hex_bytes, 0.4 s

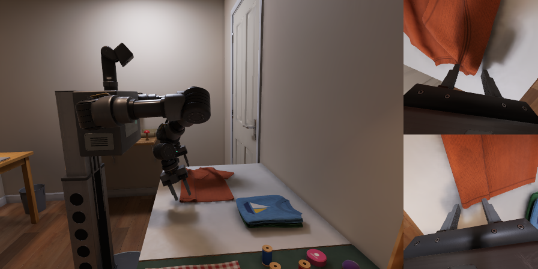R -94 432 909, 33 94 2, 94 -33 8, 50. L -122 434 1301, 32 95 3, -94 32 -8, 50. Base. Camera 468, 0 18 98, 100 2 0

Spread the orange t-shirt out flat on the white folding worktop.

7FE86F70797C8068048A981A74B6B86718017FF8AB800800800
